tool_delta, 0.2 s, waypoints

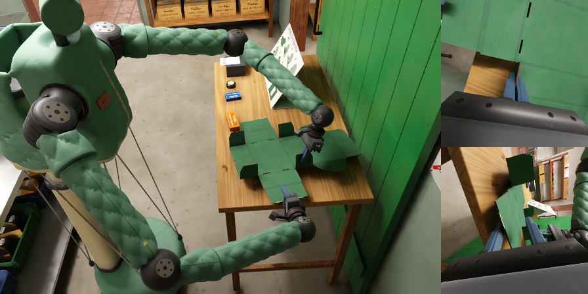R 165 1172 899, -18 29 94, -5 -96 29, 45. L 267 1164 1078, -31 93 -20, -18 15 97, 2. Base. Camera 1263, -5 70 71, 100 7 0

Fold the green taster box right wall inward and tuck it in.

R499500503 L500500500500500500498 B500500500
